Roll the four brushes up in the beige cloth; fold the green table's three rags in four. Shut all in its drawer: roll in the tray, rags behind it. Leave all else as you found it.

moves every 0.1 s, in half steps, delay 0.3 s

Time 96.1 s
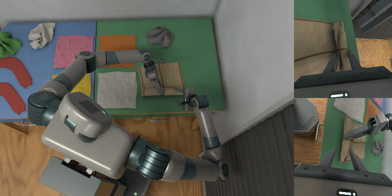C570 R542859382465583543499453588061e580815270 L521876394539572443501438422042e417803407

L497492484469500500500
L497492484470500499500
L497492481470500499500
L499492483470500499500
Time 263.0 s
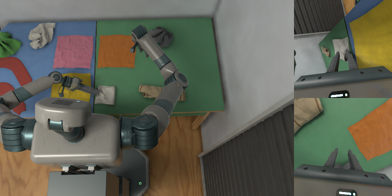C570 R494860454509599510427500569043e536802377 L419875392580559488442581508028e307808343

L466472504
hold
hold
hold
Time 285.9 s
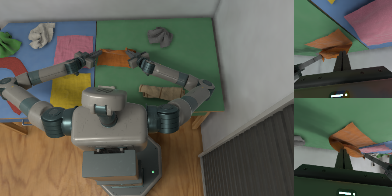C570 R466867461447552567418489444002e579835381 L423867461551553568416512554002e318811371

R507522465512492501500 L501522474514520499500
R505524469514494501500 L500526478514520499500
R506526475514494501500 L500526482514520499500
R506528477514494501500 L500528482514520499500
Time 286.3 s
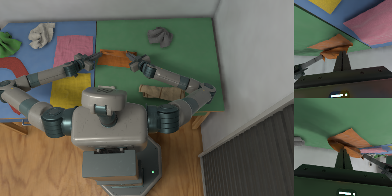C570 R467870456445548568420493440002e582838375 L423870457558548566422508562002e316813367

R506532479514492501500e504526457 L500530484514518499500
R504532481512492499500e500524460 L501532486514518501500
R503524488e499518472 L499524490
R501512494504498500500e499508488
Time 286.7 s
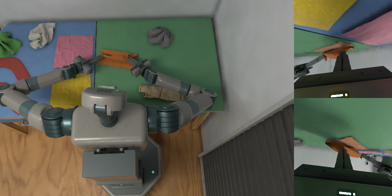C570 R467875452442542570423497437002e583842368 L423875454567542562431503572002e316816363

L500504496502502500500
hold
hold
hold
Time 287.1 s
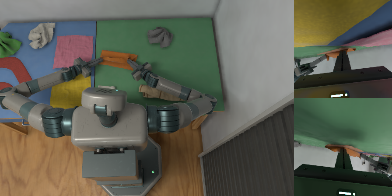C570 R467878450440539570424500435002e583845364 L423878452570539560435500576002e317819361

R502494502502502500500 L503488508500502500500
R504486504502504500500 L506480516500504498500
R503482508502508500500 L508474521502506498500
R503478508502508502500 L508472521502508498500
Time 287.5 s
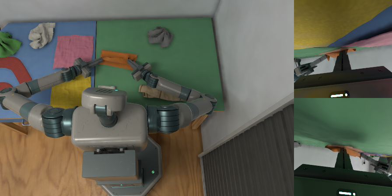C570 R467878450440539570424500435002e583845364 L424878453570539560435500576002e317819361

R503478508502508502500 L508474521502508500500
R503478506502508502500 L510472521502508500500
R503478508502508502500 L510472521502508498500
R503478508502508502500 L510472521502508498500
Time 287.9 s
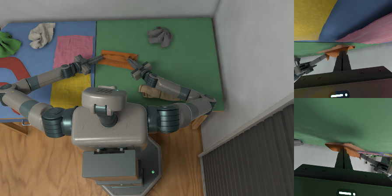C570 R468875452443538573421500438002e582846364 L425874457573538557438500579002e317815366

R501478508502508502500 L510472521502508498500
R501480508502508500500 L510474519502508498500
R500484504 L509480513500506500500
hold
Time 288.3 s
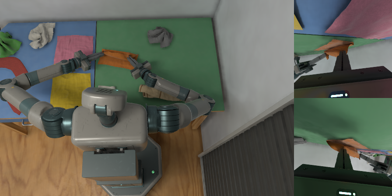C570 R468872454446537576419500442002e580847364 L426870460576536554442500581002e318810371

hold
hold
hold
L500498498
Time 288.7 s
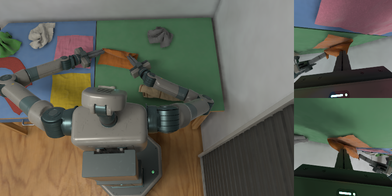C570 R468870454448536577417500444002e579848364 L427868462577536552444500583002e319807375

hold
R502502496500492500500 L500502496502508500500
R501506494500480500500 L499508492502520500500
R501508490500470500500 L499512488500530500500
R501510488500464502500 L499514486500534500500
R501508488500464502500 L497514486498534500500
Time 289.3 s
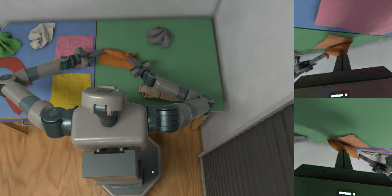C570 R468871454445536575419500441002e581846365 L427868462579536550447500585002e319806375

R501508488500464500500 L496514484500534500500
R501508486500464500500 L496514484500534500500
R503508488500464500500 L494514484500534502500e532488543
R503510488500462500500 L496514484500536502500e539490546
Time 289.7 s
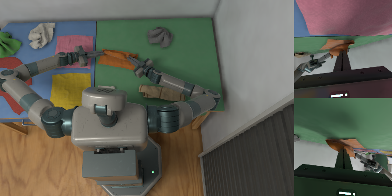C570 R468872452431536563433500426002e588836370 L427871460587535533464500593002e322803381

R503510488500462500500 L497514486500536502500e543494546
R503510488500464498500 L497516486500536500500e547504544
R503510488500464498500 L497514486500534500500e549508543
R503506490500472498500 L497510488500526500500
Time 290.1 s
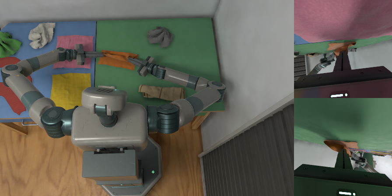C570 R468874451419535547450500414002e592823378 L426874458592536515484500599002e327801387

hold
hold
hold
hold
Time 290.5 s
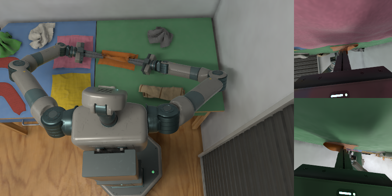C570 R468876450413536533464501407002e592813388 L426876456593536500500500600002e333802393

hold
hold
hold
L500498498
hold
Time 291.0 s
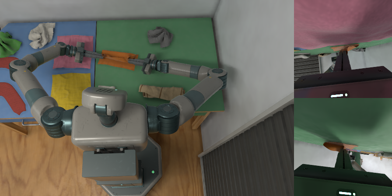C570 R468876449413536533465500406002e592812388 L426876456593536500500500600002e333802393

hold
R500498498500500500510 L500500498500500500510
R500498496500500500506 L500500498500500500506
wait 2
R500498498500500500506 L500496496500500500507
R500498496
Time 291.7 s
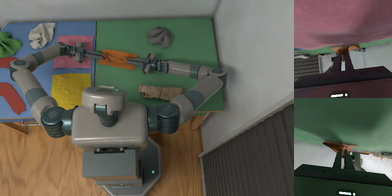C570 R468876449413536533465500406006e592812388 L426876456593536500500500600005e333802393

R500498496500500500506 L499498494500500500508
R499498494 L499498494
R499498490 L497498490
R502496484 L494496484
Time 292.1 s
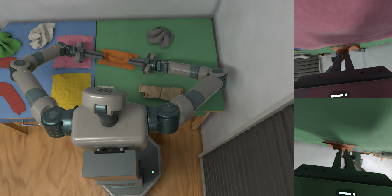C570 R468876449413536533465500406018e592812388 L425876456593536500500500600018e333802393

R506494475500500500504 L488494477500500500504
R511492469 L481492474
R515492464 L475490472
R519488466 L470488479
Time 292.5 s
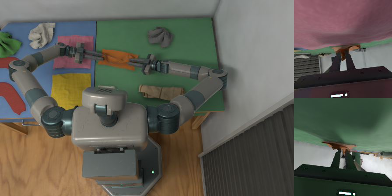C570 R468876447413536533465500406022e593812387 L425876455593536500500500600022e331802392

R521484470500498500503 L468484483500500500503
R527480473 L465478487
R534474475 L461474490
R540470476 L457468490
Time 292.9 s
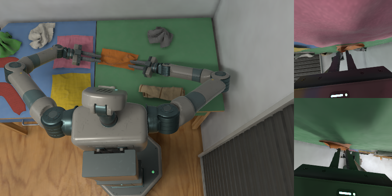C570 R471874442413536533465500406025e597812383 L421874451593536500500500600025e327800388

R540468480 L459468492
R529478487 L471478495
hold
L496496498500502500500
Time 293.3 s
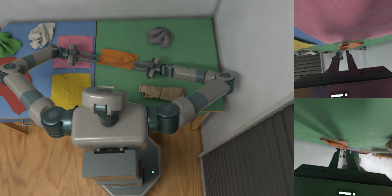C570 R476870438413536532466500406025e602806379 L414870449593536500500500600025e322797385

hold
hold
R498496502502510500500 L502496500502488500500e489494487
R499494506502520498503 L502496502504474500500
